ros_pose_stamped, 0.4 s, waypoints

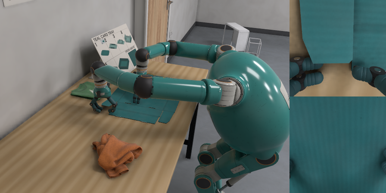R 518 1 816, 0 0 -100, 3 100 0, 126, tips 0 -76 145, 12 74 146, -12 74 146. L 638 223 808, -11 0 -99, -99 2 11, 37, tips 0 27 129, 12 -27 130, -12 -27 131. Base. Camera 134 1285 1548, 24 -84 -48, -96 -29 3
right_pose: {position: {x: 0.5182, y: 0.0013, z: 0.8160}, orientation: {x: 0.013, y: 1.000, z: 0.002, w: 0.000}}
right_gripper: {position: 0.1261}
right_thumb: {thumb_x: 0.0000, thumb_y: -0.0757, thumb_z: 0.1452}
right_index: {index_x: 0.0115, index_y: 0.0744, index_z: 0.1465}
right_middle: {middle_x: -0.0115, middle_y: 0.0742, middle_z: 0.1464}
left_pose: {position: {x: 0.6377, y: 0.2232, z: 0.8077}, orientation: {x: 0.699, y: -0.713, z: -0.038, w: 0.037}}
left_gripper: {position: 0.0367}
left_thumb: {thumb_x: 0.0000, thumb_y: 0.0273, thumb_z: 0.1295}
left_index: {index_x: 0.0115, index_y: -0.0266, index_z: 0.1304}
left_middle: {middle_x: -0.0115, middle_y: -0.0265, middle_z: 0.1306}
base: {forward: 0.0000, left: 0.0000, turn_left: 0.000}

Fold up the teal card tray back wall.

right_pose: {position: {x: 0.5182, y: 0.0017, z: 0.8062}, orientation: {x: 0.013, y: 1.000, z: -0.004, w: -0.003}}
right_thumb: {thumb_x: 0.0000, thumb_y: -0.0721, thumb_z: 0.1466}
right_index: {index_x: 0.0115, index_y: 0.0743, index_z: 0.1474}
right_middle: {middle_x: -0.0115, middle_y: 0.0755, middle_z: 0.1459}
left_pose: {position: {x: 0.6381, y: 0.2082, z: 0.8061}, orientation: {x: 0.699, y: -0.714, z: -0.038, w: 0.038}}
left_gripper: {position: 0.0369}
left_index: {index_x: 0.0115, index_y: -0.0261, index_z: 0.1306}
left_middle: {middle_x: -0.0115, middle_y: -0.0268, middle_z: 0.1307}
